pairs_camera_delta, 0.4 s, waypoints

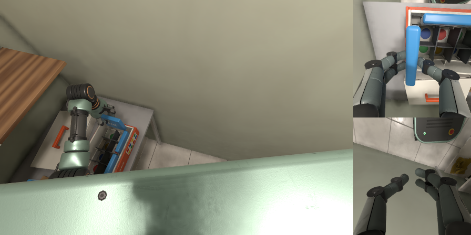R 224 286 787, -2 31 95, -99 9 -5, 12, tips 0 -15 146, 12 14 147, -12 14 147. L -345 3 774, 3 40 92, -29 88 -37, 15, tips 0 16 144, 12 -17 146, -12 -17 146. Base. Camera 1686, 0 -44 -90

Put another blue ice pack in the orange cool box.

R: position x=+0 y=+0 z=+0 grip=+1 thumb thumb_x=+0 thumb_y=+0 thumb_z=+0 index index_x=+0 index_y=+0 index_z=+0 middle middle_x=+0 middle_y=+0 middle_z=+0 | L: position x=+1 y=+31 z=+63 rotation rx=+0.2 ry=-0.1 rz=+0.0 grip=-15 thumb thumb_x=+0 thumb_y=-29 thumb_z=-17 index index_x=+0 index_y=+26 index_z=-12 middle middle_x=+0 middle_y=+25 middle_z=-11 | base forward=+0 left=+0 turn_left=+0.0
